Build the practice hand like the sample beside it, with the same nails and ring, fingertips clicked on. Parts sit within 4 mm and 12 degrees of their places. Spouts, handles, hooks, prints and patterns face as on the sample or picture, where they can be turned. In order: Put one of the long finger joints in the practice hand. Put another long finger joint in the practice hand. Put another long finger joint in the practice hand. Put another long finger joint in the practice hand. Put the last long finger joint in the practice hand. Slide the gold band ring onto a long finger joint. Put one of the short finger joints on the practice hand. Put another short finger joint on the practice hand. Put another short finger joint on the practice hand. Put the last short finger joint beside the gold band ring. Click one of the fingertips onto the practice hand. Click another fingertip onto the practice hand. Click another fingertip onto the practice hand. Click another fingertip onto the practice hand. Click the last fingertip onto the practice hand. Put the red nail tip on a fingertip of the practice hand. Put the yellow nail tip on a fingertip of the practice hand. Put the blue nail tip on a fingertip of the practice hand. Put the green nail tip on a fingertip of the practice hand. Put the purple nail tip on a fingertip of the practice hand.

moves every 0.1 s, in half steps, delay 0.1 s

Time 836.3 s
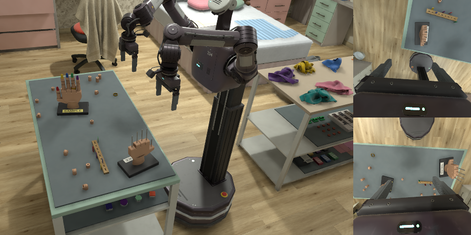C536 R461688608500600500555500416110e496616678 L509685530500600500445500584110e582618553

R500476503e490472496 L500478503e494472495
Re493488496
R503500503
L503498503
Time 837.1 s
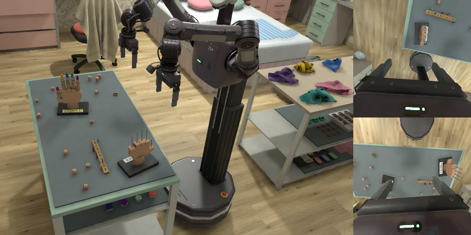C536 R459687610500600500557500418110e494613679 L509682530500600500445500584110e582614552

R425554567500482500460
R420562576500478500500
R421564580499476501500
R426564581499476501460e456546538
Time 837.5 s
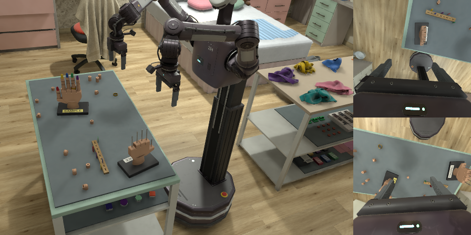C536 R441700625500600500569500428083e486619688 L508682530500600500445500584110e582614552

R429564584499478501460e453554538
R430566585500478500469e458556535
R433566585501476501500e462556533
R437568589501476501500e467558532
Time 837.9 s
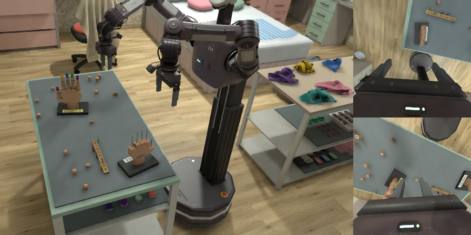C536 R425715644500600500581499441038e477630698 L509682531500600500445500584110e582614552

R442568590501474501500e472558534
R446568591499474501500e475560534
R452568594499474501500e479560532
R455570596501474501500e482562527
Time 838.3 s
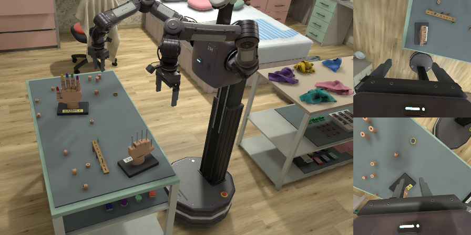C536 R412731664500600499591499459038e472643707 L509682531500600500445500584110e582614552

R459570597501474501500e484564524
R465570597500474500500e490564526
R469570598499474501500e491562522
R472570601500474503500e494558516
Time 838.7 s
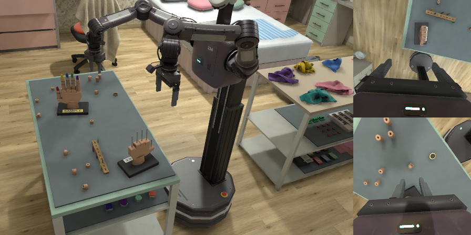C536 R403748686501600499597499477038e470657714 L508682531500600500445500584110e582614552

R479570602501474501500e493560507
R485568602501474501500e495556503
R490566598499476501500e497554500
R494560588499478501500e497554492
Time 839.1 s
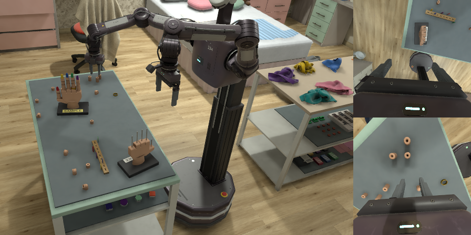C536 R399764709501600499600499496038e470669717 L509682531500600500446500584110e582614552

R498548565501484501500e495548482
R501536541501488501500e494536479
R503518518e496522483
Re496510489
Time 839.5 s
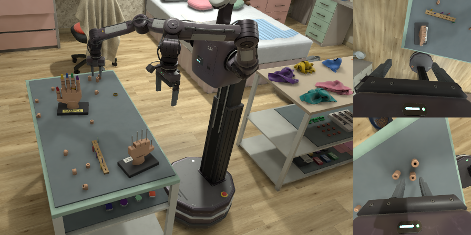C536 R398773720500600500600500506038e469676715 L508682531500600500446500584110e582614552

hold
hold
hold
R506498500
R508508499
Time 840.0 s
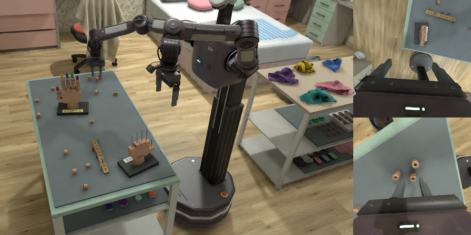C536 R398772720500600500600500506038e469676716 L509682531500600500445500584110e582614552

R510524501
R508532499
R507530498
R507518498500500500462
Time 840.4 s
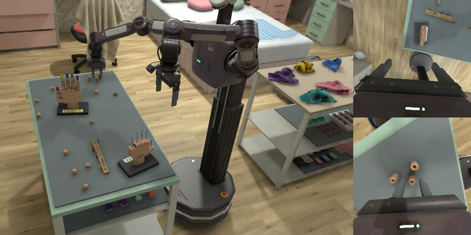C536 R398778720500600500600500506038e469680714 L509682531500600500445500584110e582614552

R506506500
hold
R506496500
hold
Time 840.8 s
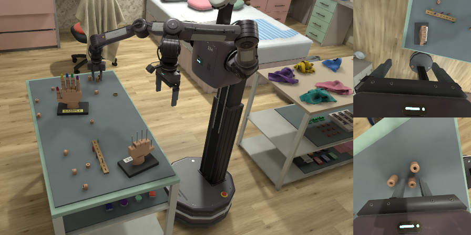C536 R398780720500600500600500506032e469681713 L509682531500600500445500584110e582614552

hold
hold
hold
R505484494500498500500
R508460485500494500500
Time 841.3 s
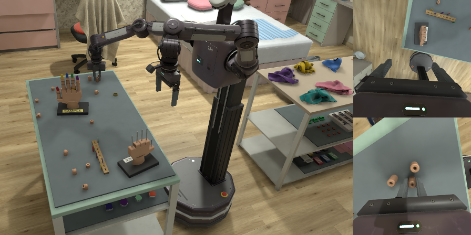C536 R398780720500600500600500506021e469680714 L509682531500600500445500584110e582614552

R512446462500484503500
R523446429500470500500
R530446406500460500500
R533446396500454500500
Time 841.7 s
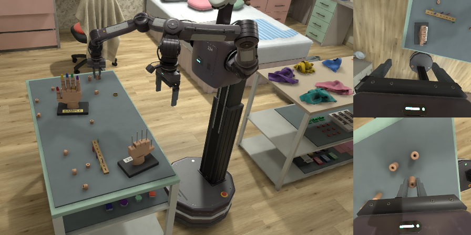C536 R401769709500600500597500523021e471671720 L509682531500600500445500584110e582614552

R539446396500452500500
R543448397500454500500e496468486
R551448401500454500500e495468482
R555448402499454499500
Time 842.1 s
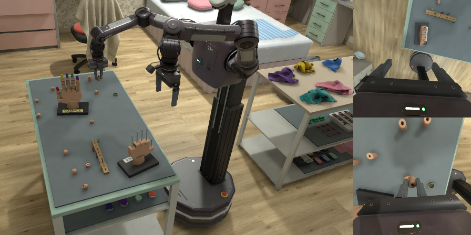C536 R409758686499600500583501556021e471664721 L509682531500600500445500584110e582614552

R559448406499456499500
R564450407500456500500
R565450408500456500500
R568450411501456499500e493458456
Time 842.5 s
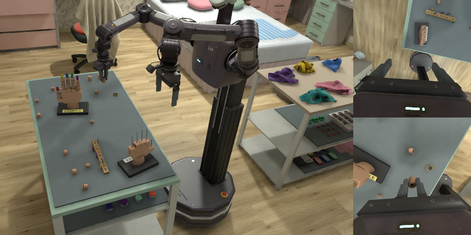C536 R422747664499600500559501581021e471659717 L509682531500600500445500584110e582614552

R574452413501458499500e496452456
R577452416500460500500e500450455
R580454419499460499500e501454453
R583454421499460499500e504454450
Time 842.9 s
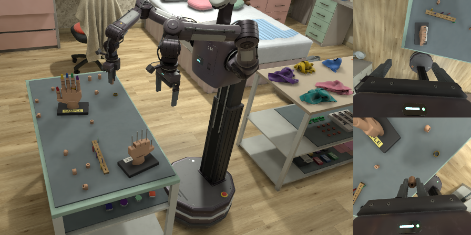C536 R438736645499600500530500596021e471648709 L509682531500600500445500584110e582614552

R582456426500462500500e507454447
R578460433500466500500e507462447
R568466445499472499500e506474457
R550476462499480499500e506478466
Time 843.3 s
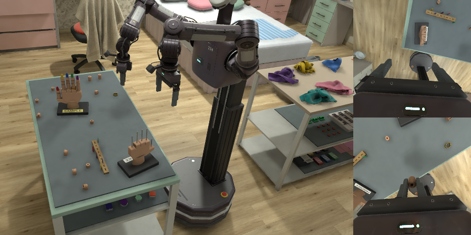C536 R455727629499600500502500600021e473639699 L509682530500600500445500584110e582614552

R530486478500486500500e507482474
R512494492
hold
hold
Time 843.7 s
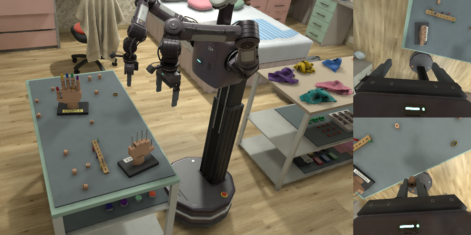C536 R461725625500600500494500600021e474636696 L509682530500600500445500584110e582614552

hold
hold
hold
R506498502
hold
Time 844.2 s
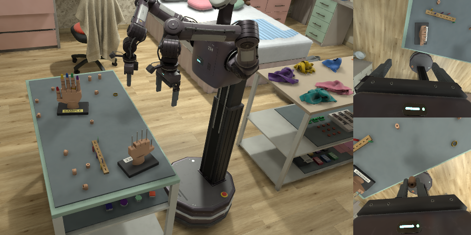C536 R461725625500600500494500600021e474636696 L509682531500600500445500584110e582614552

hold
R501498501
hold
R501498501 B500500501
B501501507
B503502519
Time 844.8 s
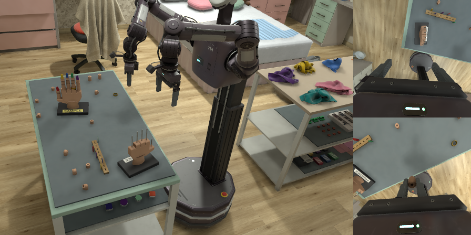C536 R461725625500600500493500600021e473636695 L509682530500600500445500584110e583614552

B504503532
B506504544
B507505555
B508506563
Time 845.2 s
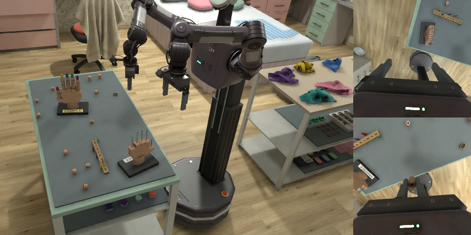C536 R464725609500600500483500598021e468636678 L522682521500600500436500577110e595614549

B509507569
B510507572
B509507573
B509507572
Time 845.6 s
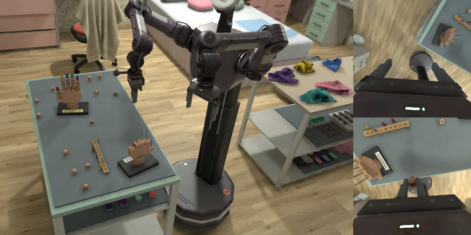C536 R475725579500600500462500592021e464636646 L551682505500600500421500562110e616614549

B508506567
B508505560
B507505552
B505504542
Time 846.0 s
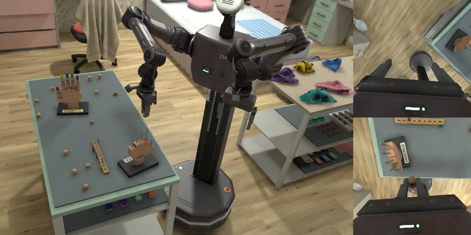C536 R491725554499600500444500583021e466636619 L580682496500600500411500545110e634614553

B503503529
B502501516
hold
hold
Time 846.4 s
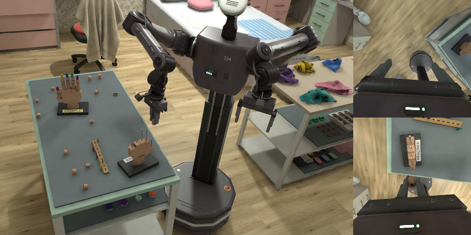C536 R499725545499600500438500578021e468636611 L592682495500600500407500537110e640614555

hold
hold
hold
hold
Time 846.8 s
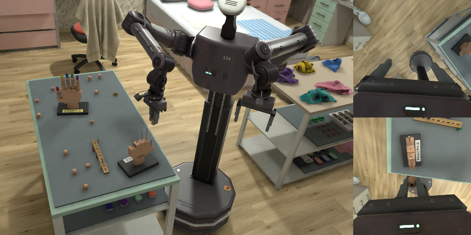C536 R498725545500600500438500578021e468636611 L591682495500600500407500538110e639614555

hold
hold
hold
R496502504
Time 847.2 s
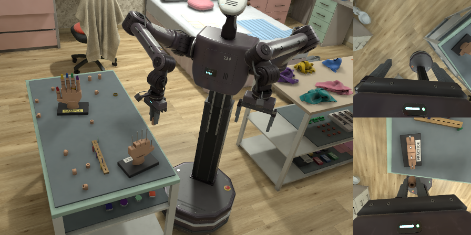C536 R498725545500600500438500578021e468636611 L591682495500600500407500538110e639614555

R493510505
R496534504
R499558501
R500566503
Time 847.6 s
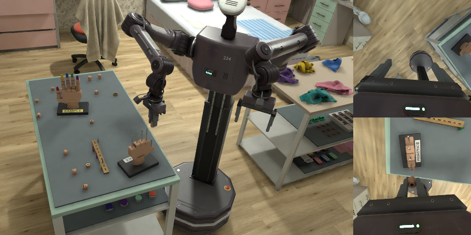C536 R497732546500600500438500578021e467640610 L591682495500600500407500538110e639614555

R500564503
R501554501
R501542501
R502536504
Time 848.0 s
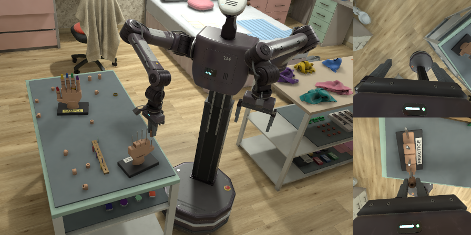C536 R497745545500600500438500578021e466646607 L591682495500600500407500538110e639614555

R502536504e505512486
R500534503
R500532500
R499532501
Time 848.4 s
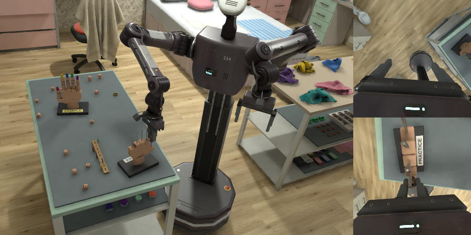C536 R497753545500600500438500578021e466649604 L591682495500600500407500538110e639614555

R500532503
R501526501
R501518501
R500508503
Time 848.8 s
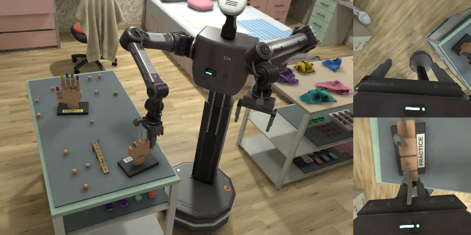C536 R497759545500600500438500578021e466652603 L591682495500600500407500538110e639614555

R500502503
hold
hold
R500502503500500500512
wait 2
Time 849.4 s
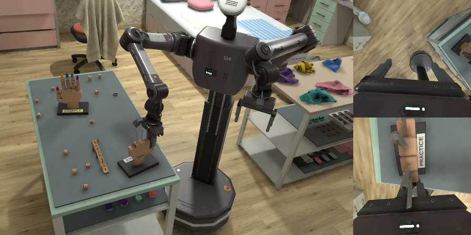C536 R497759545500600500438500578021e466652603 L591682495500600500407500538110e639614555

hold
R501490501
R503448503
R502404504
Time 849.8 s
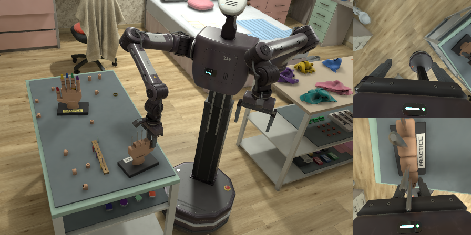C536 R497757546500600500438500578033e466650604 L591682495500600500407500538110e639614555

R502392504e506448524
R502400504
R501416501
R500436500
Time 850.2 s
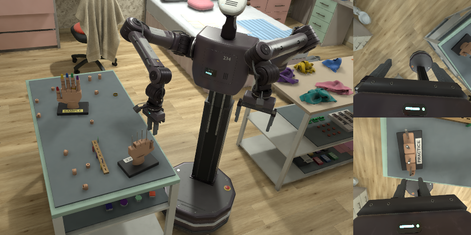C536 R497735546500600499438500578033e466640610 L591682495500600500407500538110e639614555

R500464500
hold
hold
hold
